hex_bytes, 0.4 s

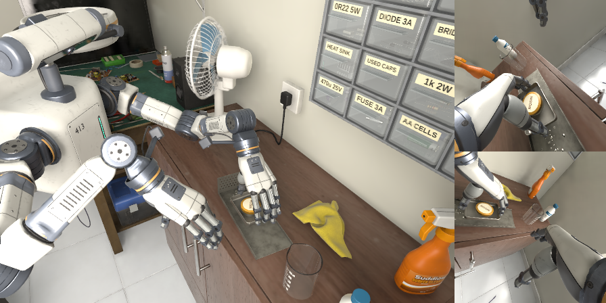R -78 495 408, 3 100 -1, 96 -4 -26, 96, tips 15 -12 123, 21 106 124, 4 106 125, -13 107 122, -28 104 102. L 59 574 546, 1 100 -3, -38 3 92, 95, tips 19 14 122, 21 -96 126, 3 -96 126, -12 -111 120, -28 -108 100. Camera 617, 0 59 81, 100 1 0

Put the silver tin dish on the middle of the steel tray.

8008008008008008000008008008008008008008008008008008008008008008007F67B98F88018038762A7800800800800800800800800800800800800800800800
